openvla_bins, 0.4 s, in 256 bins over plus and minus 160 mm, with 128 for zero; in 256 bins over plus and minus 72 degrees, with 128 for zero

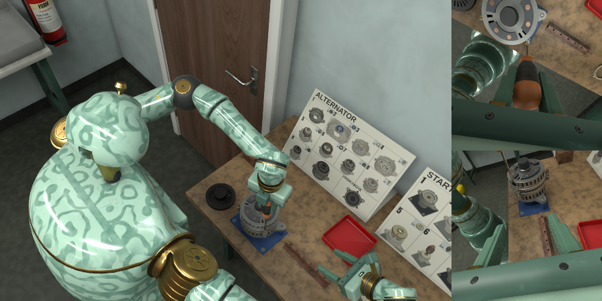R 291 308 1088, -57 -22 79, 75 -54 39, 60. L 119 158 1118, 3 61 79, 83 43 -36, 29. Base. Camera 1283, -3 -60 -80

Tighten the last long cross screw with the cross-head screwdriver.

128 128 128 128 128 128 139 129 132 135 125 87 72 0 128 128 128
